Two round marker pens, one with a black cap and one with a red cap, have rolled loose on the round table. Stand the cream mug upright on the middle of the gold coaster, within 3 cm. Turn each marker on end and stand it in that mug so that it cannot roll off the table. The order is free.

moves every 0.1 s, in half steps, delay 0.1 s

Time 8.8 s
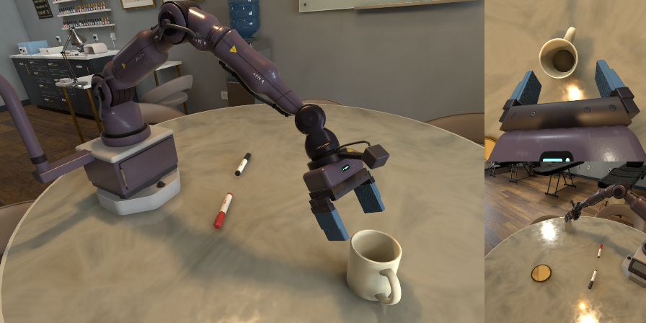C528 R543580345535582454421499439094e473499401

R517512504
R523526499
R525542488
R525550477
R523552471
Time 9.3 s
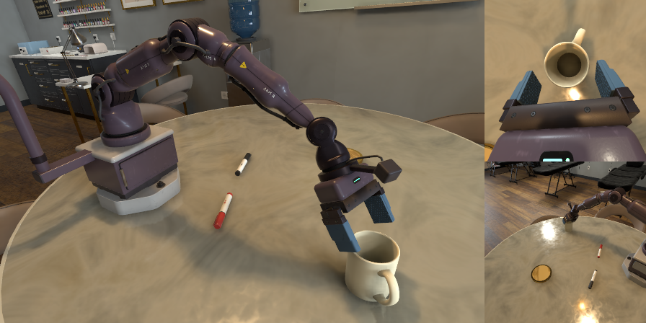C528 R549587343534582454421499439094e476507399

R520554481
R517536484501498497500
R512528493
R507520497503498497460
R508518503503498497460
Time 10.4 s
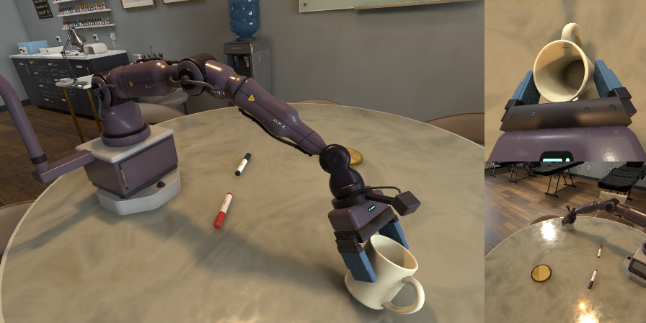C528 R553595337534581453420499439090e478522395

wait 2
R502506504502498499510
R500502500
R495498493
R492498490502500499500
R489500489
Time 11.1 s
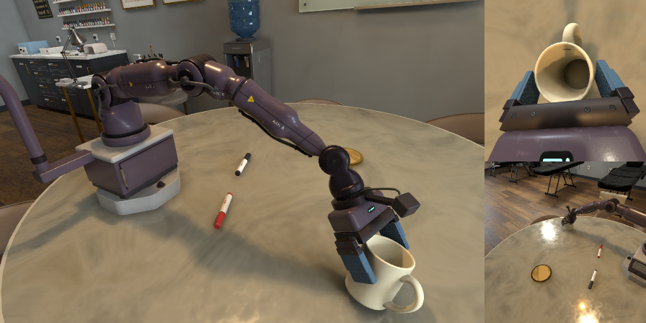C528 R552595337535582454421499439094e478522395

R488502487
R488502486
R488504487
R490504491
R493504492
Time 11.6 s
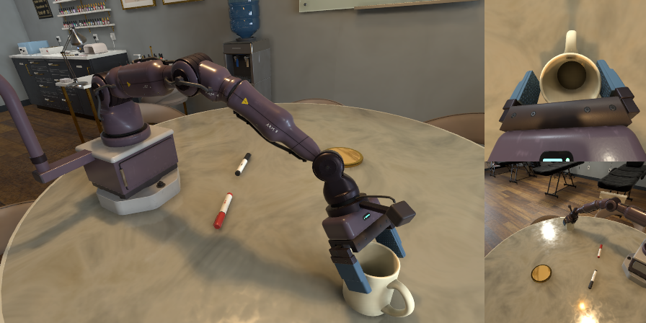C528 R549596333535582454421500439094e476522392

R496502495
hold
hold
R500500500
R500500500500500500460
R500500500500500500460
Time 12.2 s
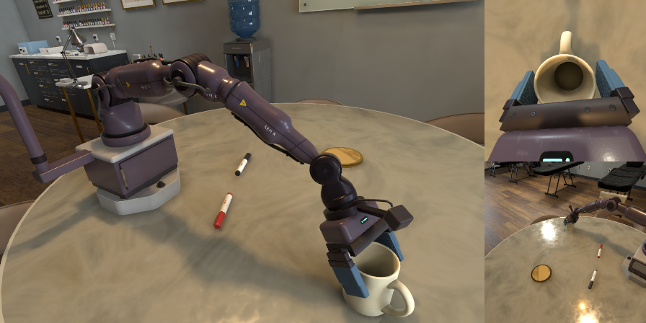C528 R548596332535582454421500439094e476522392

R500500500500500500460
R500500500500500500490
R500500500500500500490
R500500500500500500490
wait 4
R501484502
R500468506
R509460527500496500500
R512464551500492500500
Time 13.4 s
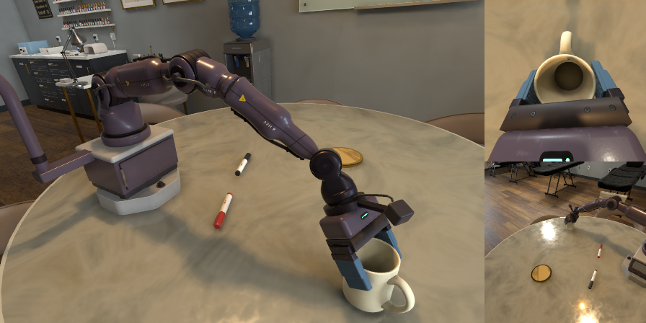C528 R548593333535582454421500439079e476519392

R520470576500484500500e500446528
R522478592500478500500
R525484600500476500500
R524486602500476500500
R524488602500476500500
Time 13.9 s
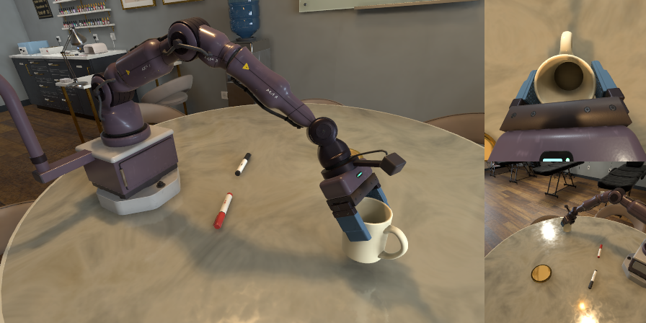C528 R554586354542582460431500427079e477506401

R524492602501476502500
R524494602501476502500
R524492602500474500500
R524494602500474500500
R524496602502476499500
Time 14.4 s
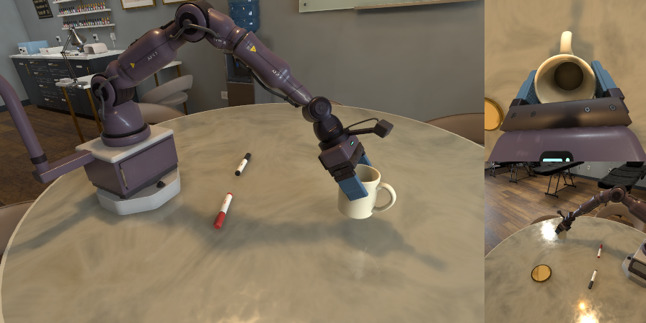C528 R560584382549582471450499413079e479499413

R524496602502476499500
R524496602500476500500
R524498602500474500500
R524500602500474500500
R522500603500476500500
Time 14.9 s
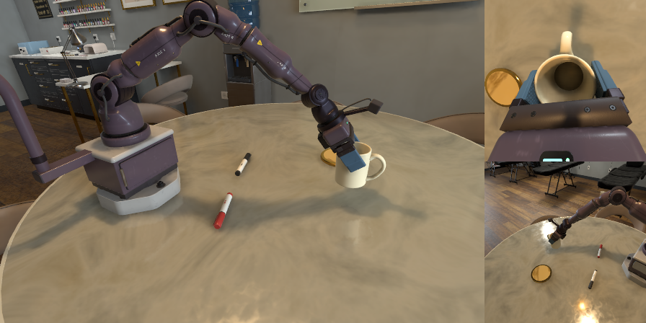C528 R567584411555582484472500404079e481498422

R522500603500476500500
R524500602499476498500e513520521
R522504603499476498500e513526521
R522504601502474499500e515530526
R522506601502474499500e516534528
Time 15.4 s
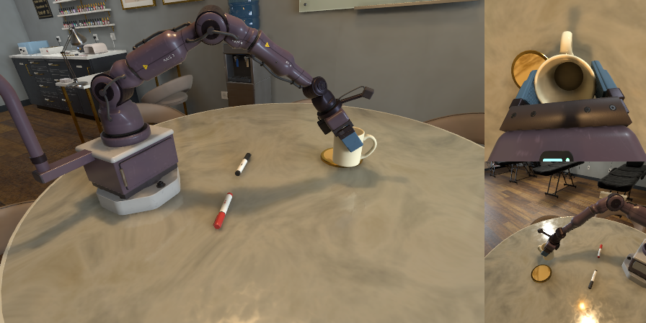C528 R574585439557582497495499400079e485503430

R520508591500478500500
R517510579500482500500
R513512558502486499500
R507514538501490497500
R503508518499494498500
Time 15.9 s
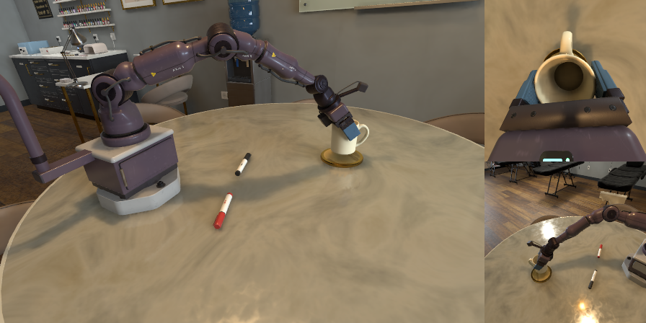C528 R579588462556582508515500401079e488513437

hold
R502498499
hold
hold
R500512500
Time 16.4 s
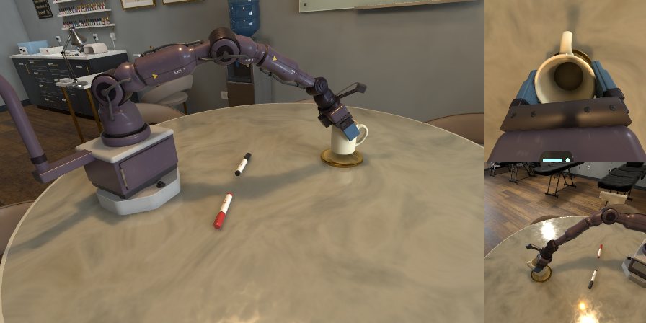C528 R580589465557582510517500402079e489515438

R500524500
R500522500
R500512500
R498506501
R500504500500500500515
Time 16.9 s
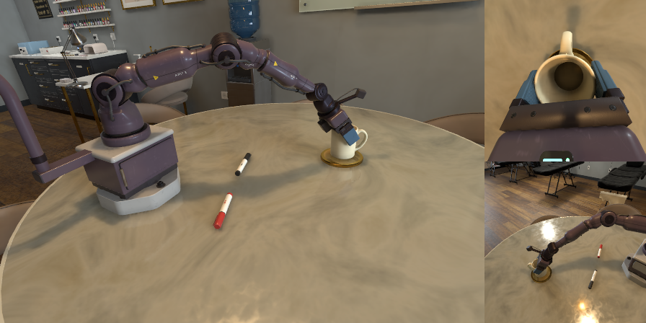C528 R580593465557582510517500402079e490518438

R500502500
hold
hold
hold
hold
R493474499
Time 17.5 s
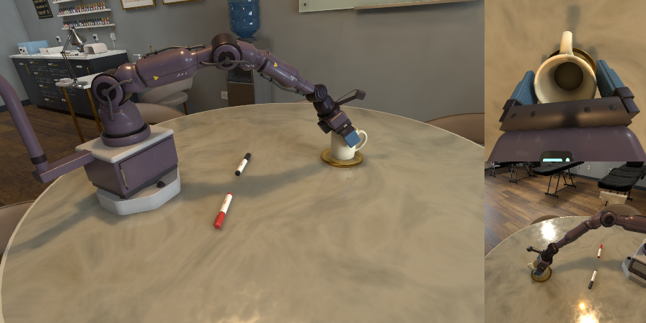C528 R580594465557582510517500402094e490518438

R486446497
R477438492496498502500
R468448489491496504460
R452464483483492505460
R436482474474486506460
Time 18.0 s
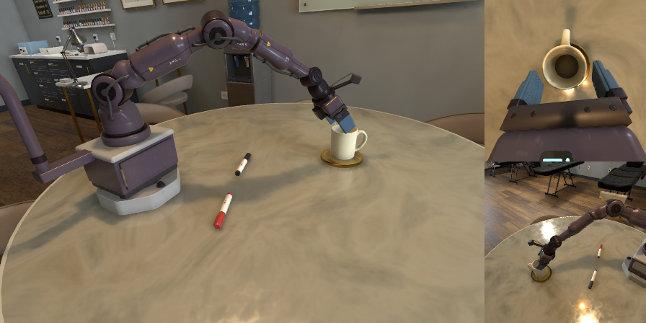C528 R573581463556583507520495402073e486505437

R425492470471484508473
R423498469469484508500
R423502469468482511500
R422504467467482514500
R422506467469482515500e472466505
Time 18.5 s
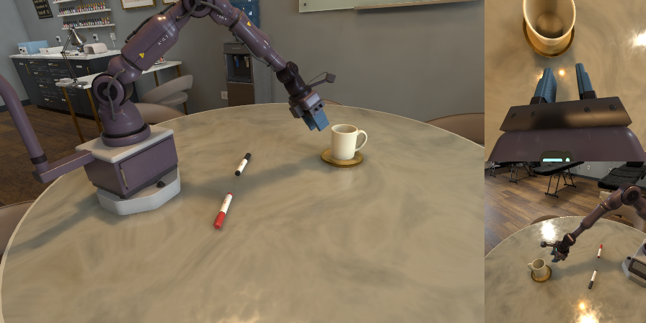C528 R553579454549587491536471411035e476489441

R420508468470480516500
R421510465471482518500
R422510467471482518500
R422512467473480519500
R422512467474480521500
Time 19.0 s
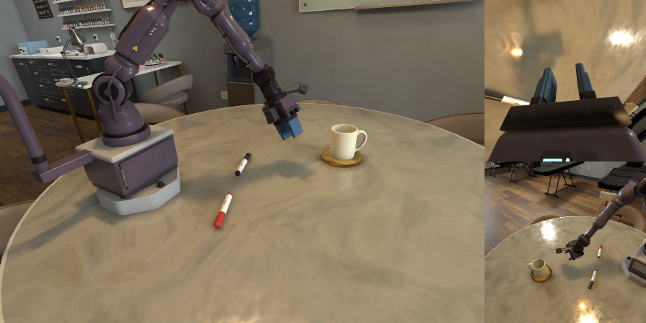C528 R531581445538589475556456430035e468480443

R422512467475482523500
R423512469475482523500
R422514467477482524500
R423516464478482526500
R423516464478482526500
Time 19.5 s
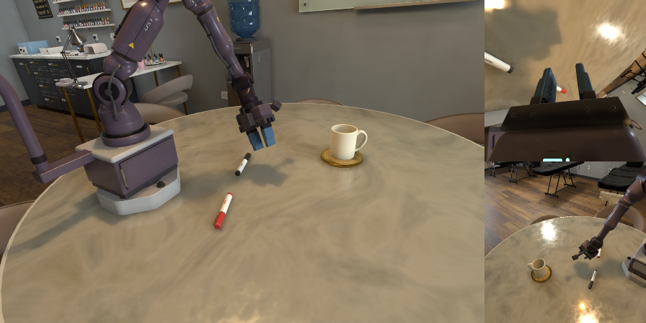C528 R509585436525588460576457452035e464476444

R424516466481482527500
R426518465483482528500
R429522464483484528500
R436522465485484526500
R447522470487486522500
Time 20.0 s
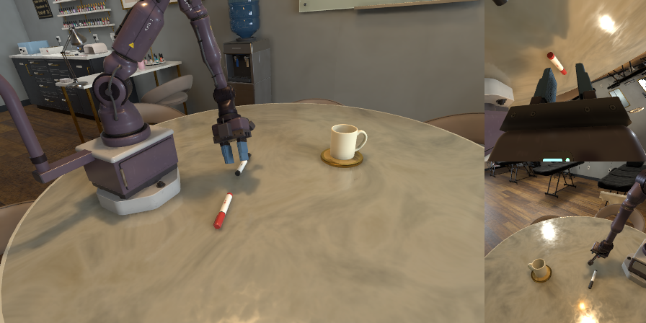C528 R489590427510585448592472473035e464476444

R464520476492492518500
R480518482494494513500
R492510490
R497504497499500503500
hold
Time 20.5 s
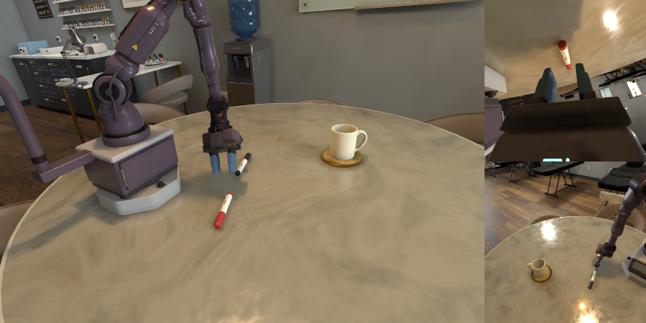C528 R482594421504583444596482481035e468480445

hold
R500518485
R499538470
R498550464
R501550465
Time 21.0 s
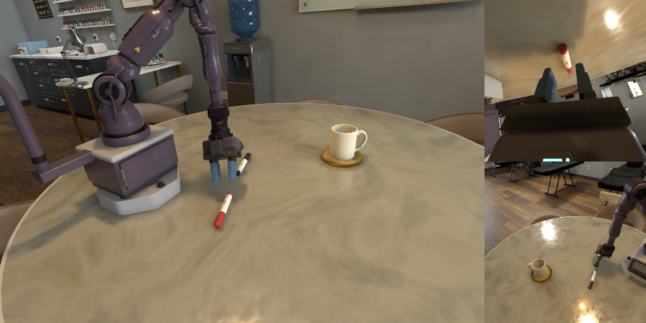C528 R482600417503582444596483480035e472484445

R502540473
R501528482
R500516489
R500508494
R501504497
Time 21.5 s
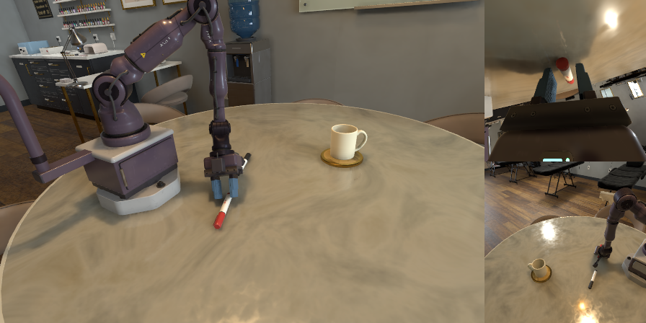C528 R482608411503583444596483480035e479493444

hold
hold
R500500500500500500465
hold
hold
hold
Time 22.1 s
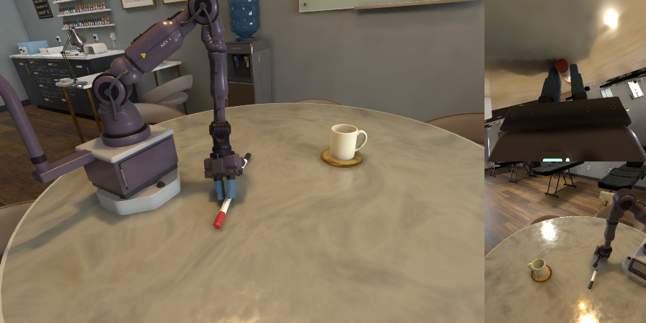C528 R482609411503583444596482480016e479493444

hold
hold
R501474502
R506448504501502497500
R523430510504506490500
R540422518506510483500
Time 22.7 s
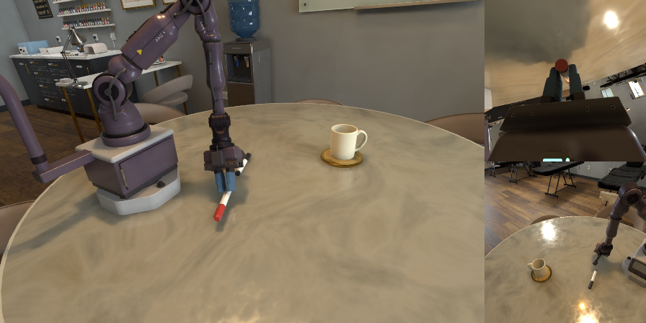C528 R483601412504583444596481479015e475488443

R556422527509512475500
R567428533512514471500
R575432536514516471500
R578436538515516472500
R579442539517516474500
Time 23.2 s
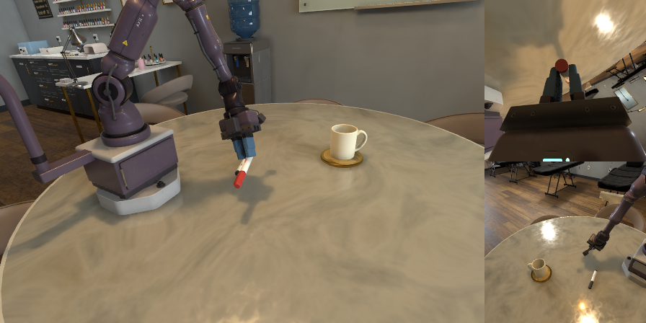C528 R501581420518586452585461464015e460472440

R581446541519516473500
R584452542519516473500
R584456542520516475500
R584460542523516476500
R584462542523516478500
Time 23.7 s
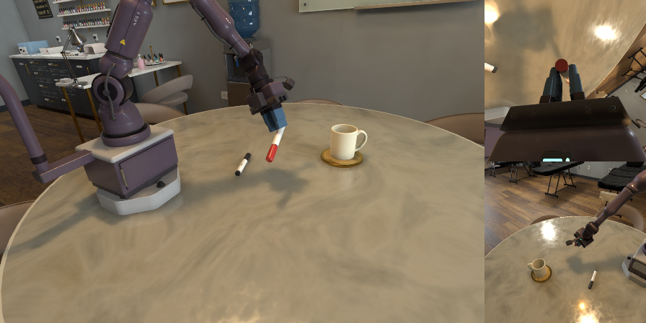C528 R523567432533587464567451443015e456470439

R583468544524516479500
R583472544526516479500
R584476543527516481500
R585480545527516482500
R584484543527516482500
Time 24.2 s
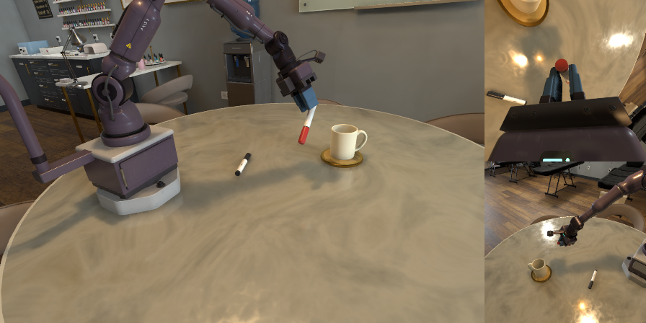C528 R547559444545587479547457423015e463475438

R584486543530516484500
R585490545531516485500
R585492545530514488500
R585496545530514490500
R585498545532514489500
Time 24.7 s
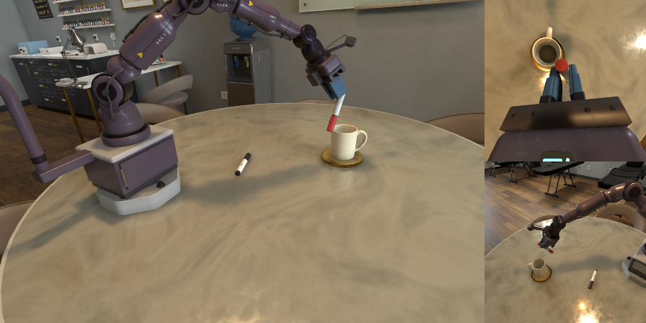C528 R570556456554584495529476407015e475487438

R577500542529514491500
R567502538526512494500
R551506529520508496500
R534508521514504497500
R515506511508502499500
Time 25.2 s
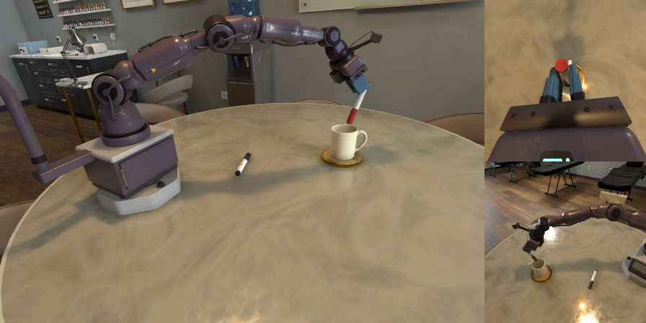C528 R588556465559580509518498402015e486508442

R503504503
hold
hold
R493524499
R483548496
R476566495500502500500
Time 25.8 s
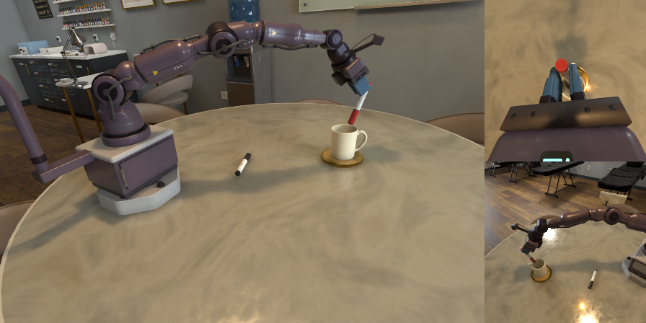C528 R589559466559580511518500402015e487511442

R472572494
R474570495500500500500
R479560496
R484546498
R487530501
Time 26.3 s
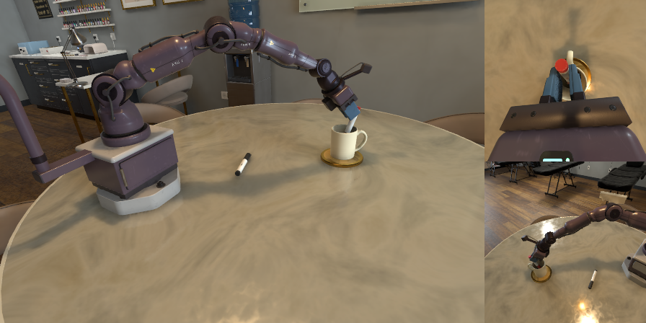C528 R582577465559580510517500401015e487508441

R491518499
R496510500500500500516
hold
R500502500
hold
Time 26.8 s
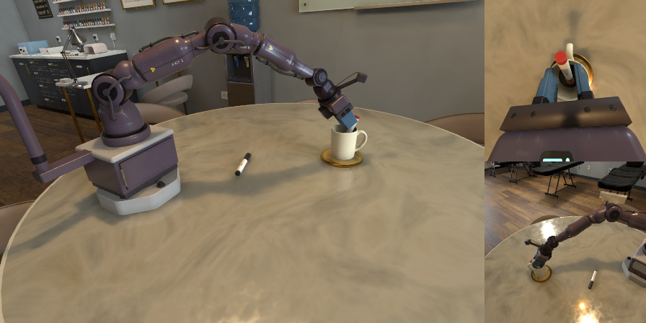C528 R580581465559580510517500401031e487509441

hold
hold
R490478497
R477458496500498500500
R462458492498494501500
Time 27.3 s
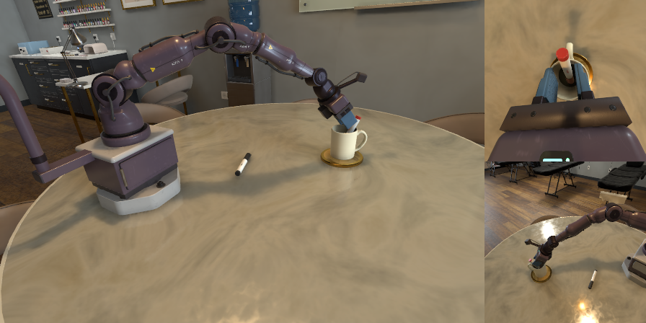C528 R579580465559580510517500401031e486507441

R447472487495488504504
R428484482493478505500
R414498479491468506500
R407508477491464504500
R404512476493464503500
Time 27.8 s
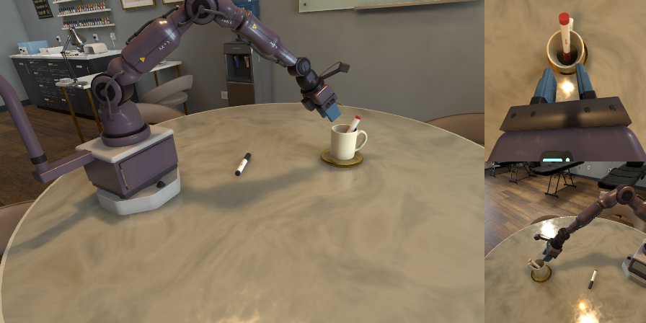C528 R563573461555582516533496406035e478490433

R401514475493464503500
R400518476493464503500
R400522476494464502500
R398522477496464500500
R398524477496464500500
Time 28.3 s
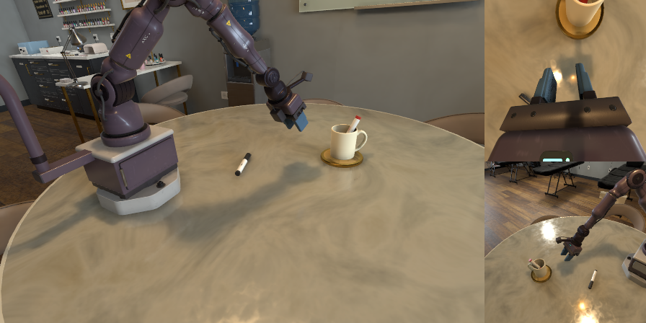C528 R535577454546584527562491422035e467481418

R399526479496464500500
R399526479497464499500
R399528479498466496500
R399530480500466496500
R403532483500468496500e486504476
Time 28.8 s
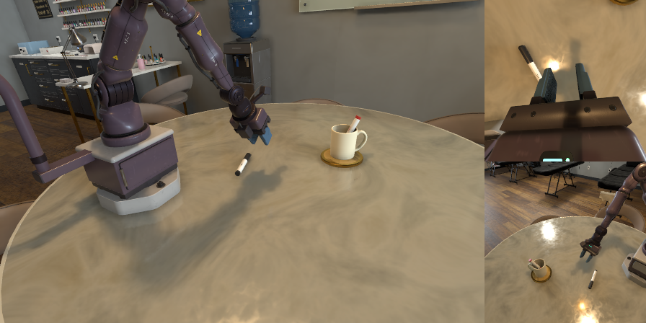C528 R507584448537584538584487447035e458479405

R416532489500472496500e499504492
R432532493500476496500
R458530498501482497500
R478524505499488498500
R491514504
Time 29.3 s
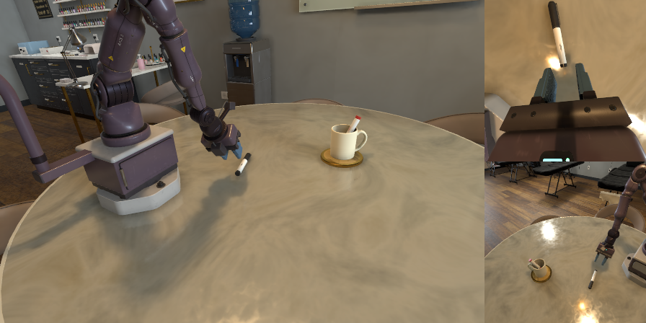C528 R487592445531583547594483469035e458482401

hold
hold
hold
R509520511
R516542524
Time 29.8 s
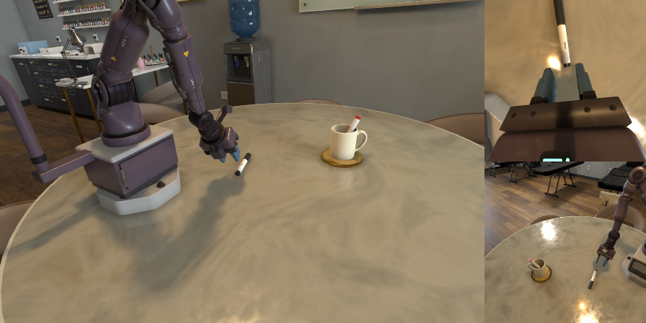C528 R486595446530583547594483471035e460483402

R518550527
R518548527500502500500
R513540523
R509528516
R506516509
